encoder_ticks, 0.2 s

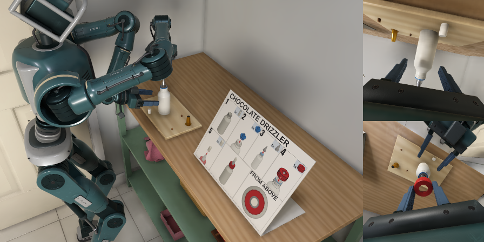R joints 107 7 -95 81 -72 90 -157, 447 38 224, 0 0 -100, -77 64 0, 42. L joints 109 -17 -139 127 -140 105 -17, 393 30 106, 95 6 -30, -7 100 1, 76. Torso joints 419. Base. Camera 103 -1169 965, 26 73 -63, 94 -33 0
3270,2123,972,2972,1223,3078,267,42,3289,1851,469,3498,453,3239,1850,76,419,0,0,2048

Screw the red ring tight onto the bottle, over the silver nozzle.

3247,2124,957,2984,1203,3054,274,36,3271,1879,446,3465,410,3211,1822,76,419,0,0,2048
